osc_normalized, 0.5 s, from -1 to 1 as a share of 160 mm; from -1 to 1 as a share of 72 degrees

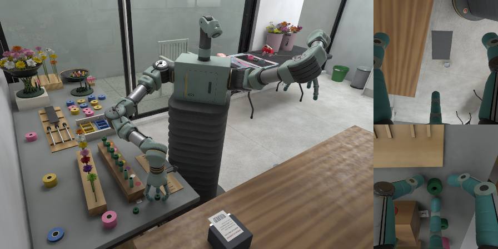R 522 -98 19, 0 0 -100, 97 26 0, 44, tips 0 -30 147, 26 15 147, -26 15 147. L 48 504 405, 0 0 -100, 0 -100 0, 142, tips 0 82 147, 71 -41 147, -71 -41 147. Base. Camera 1271 154 858, -85 -15 -51, -20 98 4

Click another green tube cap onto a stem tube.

[0.000, -0.003, 0.129, 0.000, 0.000, 0.000, 0.37, 0.000, 0.000, 0.000, 0.000, 0.000, 0.000, 0.000, 0.000, 0.000, 0.000, 0.000, 0.000, 0.000, 0.000, 0.000, -1.00, 0.000, 0.000, 0.000, 0.000, 0.000, 0.000, 0.000, 0.000, 0.000, 0.000, 0.000, 0.000]
